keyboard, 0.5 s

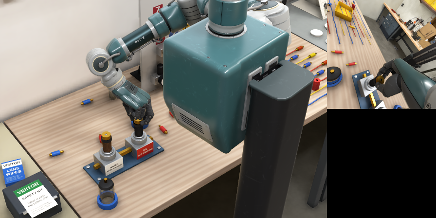R -72 997 1182, 0 100 -1, 97 0 -25, 16, tips 16 32 124, 24 62 125, 4 64 125, -10 41 58, -22 40 53. Base. Camera 1136, 0 63 78, 100 -1 0

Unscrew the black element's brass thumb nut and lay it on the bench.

> r1 s2 q59 x14 thumb -1 -3 1 index 0 3 1 middle 0 2 1 ring 0 2 -2 little 0 1 -1
